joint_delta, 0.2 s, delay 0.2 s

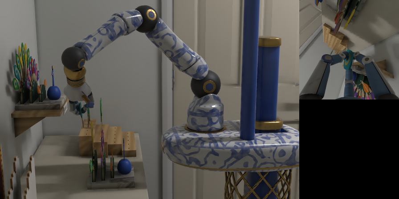R joints -4 38 34 85 -49 90 48, 526 79 1044, 0 -60 -80, 100 1 0, 0, tips 0 -9 146, 4 3 146, -6 3 145. Torso joints 552. Base. Camera 385 1615 1394, -7 -98 -20, -100 7 -1

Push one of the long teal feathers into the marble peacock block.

R360598482403497568586546t500531477i464478460m535480463 B500500500
